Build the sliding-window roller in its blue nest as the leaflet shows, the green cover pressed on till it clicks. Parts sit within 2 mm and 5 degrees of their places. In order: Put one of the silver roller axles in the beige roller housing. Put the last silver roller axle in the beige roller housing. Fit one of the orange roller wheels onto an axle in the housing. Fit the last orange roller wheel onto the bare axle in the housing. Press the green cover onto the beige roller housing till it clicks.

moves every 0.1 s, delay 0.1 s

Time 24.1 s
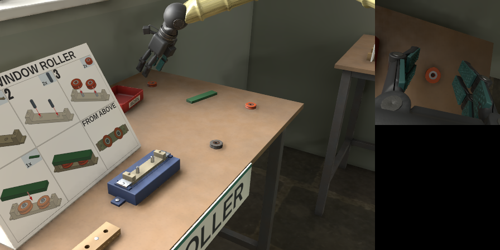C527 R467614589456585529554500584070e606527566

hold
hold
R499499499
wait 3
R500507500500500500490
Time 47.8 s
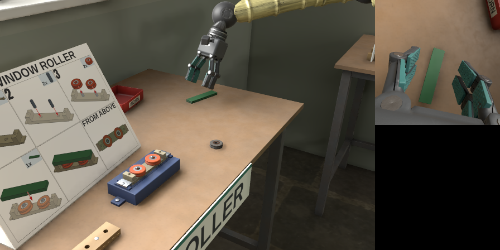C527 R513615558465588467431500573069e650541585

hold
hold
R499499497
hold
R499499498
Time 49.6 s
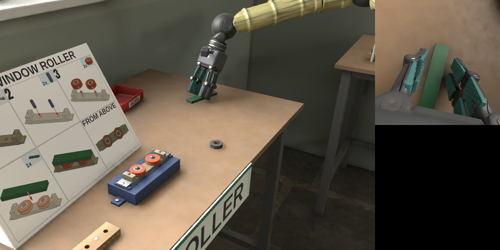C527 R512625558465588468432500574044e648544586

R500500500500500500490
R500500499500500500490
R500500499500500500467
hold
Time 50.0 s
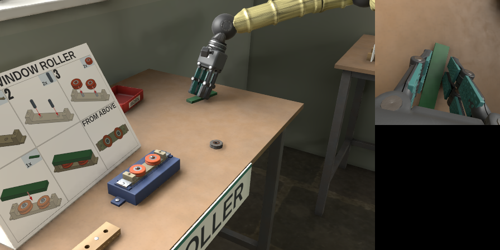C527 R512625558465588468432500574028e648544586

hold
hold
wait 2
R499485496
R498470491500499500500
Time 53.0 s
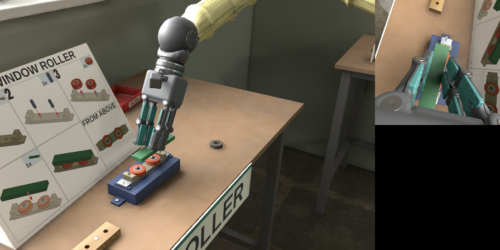C527 R481605432475588460415500553027e575522538

R499503497
hold
hold
hold
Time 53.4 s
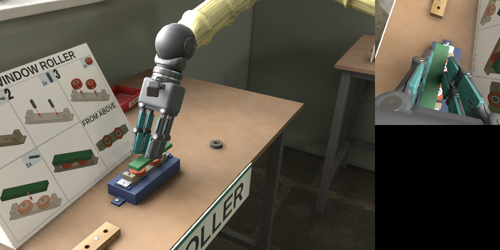C527 R481606430475588460415500553027e574523537

hold
R501500501
hold
R498501502
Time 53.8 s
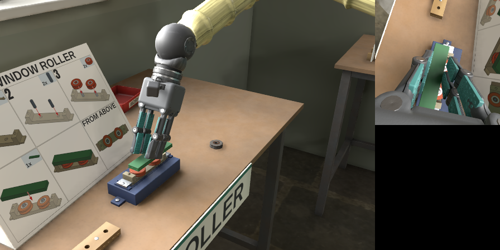C527 R481607430475588460415500553027e574523537

R493503505
R491505506
R492507505
R494507503
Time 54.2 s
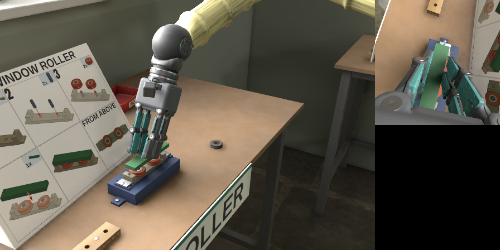C527 R478608433475588460415500553027e574526537

R496506502
R499505501
R500506500
R500505500
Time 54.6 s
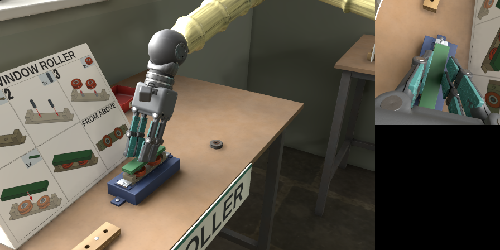C527 R477611433475588460415500553027e573527537

hold
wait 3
R501501500
hold
R501501500
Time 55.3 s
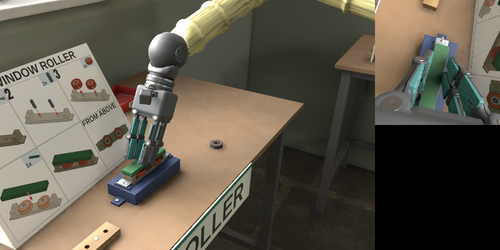C527 R477612434475588460415500553027e573528537

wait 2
R501505500
R501508500
R501511500
R501513500
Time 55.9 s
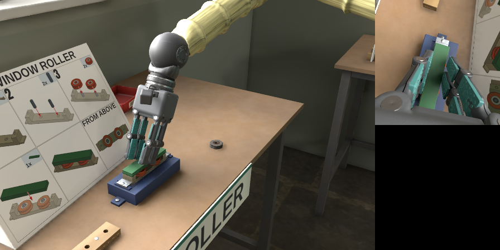C527 R477612434474588460415499553027e573528537

hold
hold
R501507500
R501502500
R501498500
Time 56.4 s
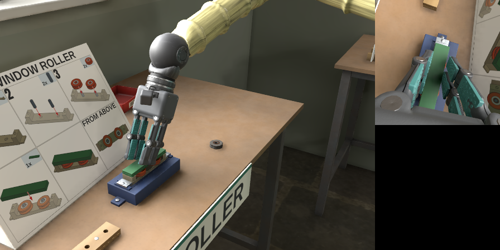C527 R477612434474588460415499553027e573528537

R500496500
R500495500
hold
hold
R500499499500500500518
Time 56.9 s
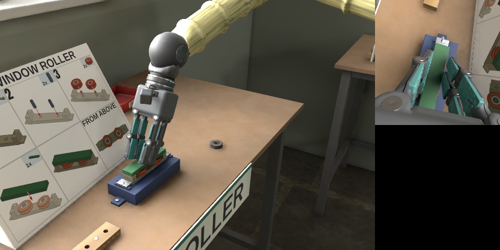C527 R477612434475588460415500553027e573528537

R500501499
hold
R501502500
hold
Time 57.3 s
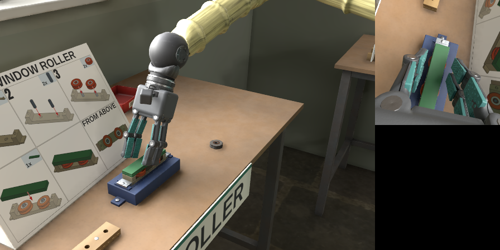C527 R477612433474588460415500553045e573528537

hold
hold
R500500501
hold
R500500500
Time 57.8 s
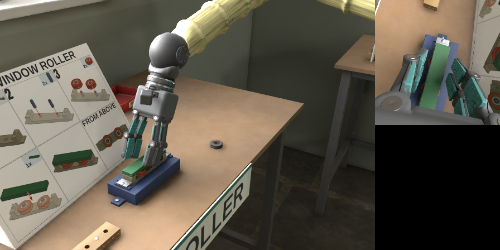C527 R477612434475588460415500553045e573528538

hold
R500499499
R500492500
R500483500500501500519
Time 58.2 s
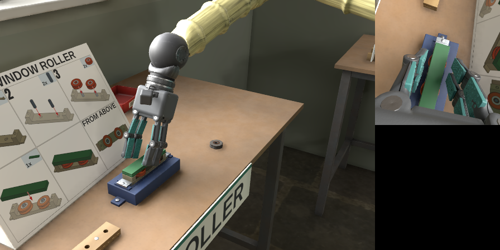C527 R477612434475588460415500553045e573527538

R501472500500503500500
R503464500500506501535
R510461501499510501500
R517460502499512501527
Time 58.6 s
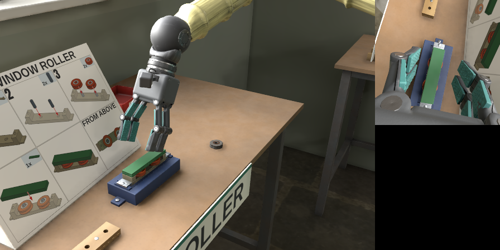C527 R478599434471588461419499559084e578517538

R520464502499511501500e521461503
R519468502499510500517
R512474501499507500500
R504481501500504500500
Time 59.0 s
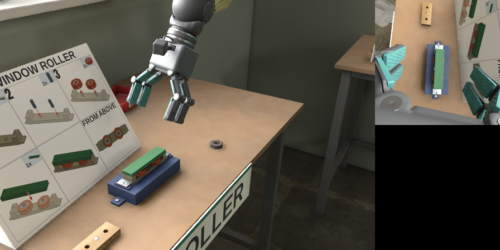C527 R486584435464587465430500571112e586502539

R500490500
hold
R500499500
hold
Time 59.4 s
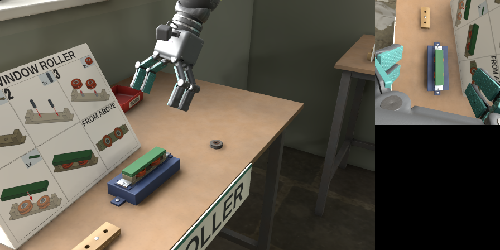C527 R487580435463587466432499573112e587501539

hold
hold
hold
hold
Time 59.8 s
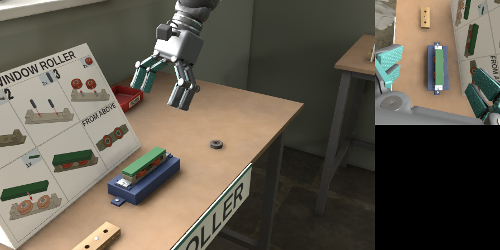C527 R487580435463587466432500573112e587501539

hold
hold
hold
hold
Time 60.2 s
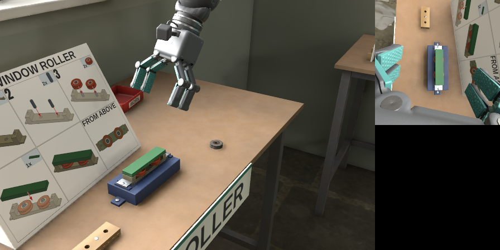C527 R487580435463587466431500573112e587501539

hold
hold
hold
hold
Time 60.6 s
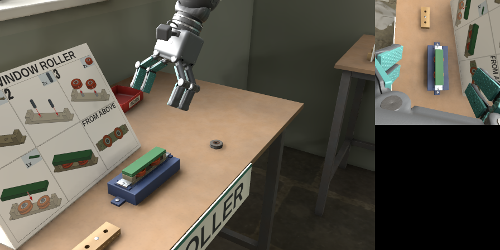C527 R487580435463587466431500573112e587501539

done
